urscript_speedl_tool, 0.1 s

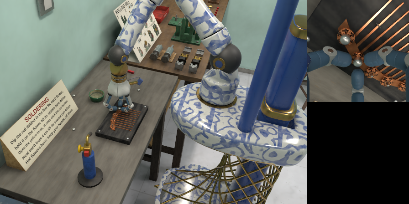R -91 786 959, 1 100 0, -6 0 -100, 19, tips 0 -18 132, 15 9 132, -15 8 132. Base. Camera 821, 4 61 79, 100 -6 0

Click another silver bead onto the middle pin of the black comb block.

speedl(in_tool([0.000, 0.000, 0.000, 0.00, 0.00, 0.00]), a=5)
rq_move(215)
set_thumb([0.000, 0.000, 0.000])
set_index([0.000, 0.000, 0.000])
set_middle([0.000, 0.000, 0.000])
set_base([0.000, 0.000, 0.00])
